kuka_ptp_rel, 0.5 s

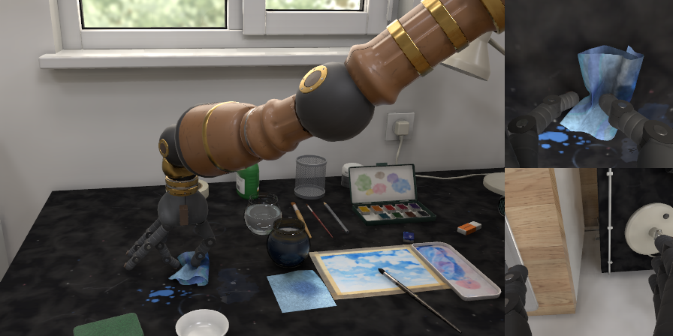R joints 50 23 61 16 -113 -102, 661 -453 301, 0 0 -100, 0 100 0, 126, tips 0 -75 145, 23 74 147, 0 74 147, -23 74 147. L joints 16 45 43 45 -72 58, 427 679 22, 0 0 -100, 0 -100 0, 20, tips 0 20 145, 23 -102 129, 0 -18 146, -23 -103 129. Torso joints 856. Camera -406 691 512, 93 -16 -34, -16 -99 1

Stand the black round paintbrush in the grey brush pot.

R: PTP_REL {A1 0.06, A2 -0.01, A3 -0.14, A4 -0.04, A5 0.06, A6 -0.03}
L: PTP_REL {A1 -10.26, A2 6.96, A3 17.69, A4 7.68, A5 -5.80, A6 9.59}
L: SET_index({index_x 0.0, index_y -1.1, index_z -1.1})
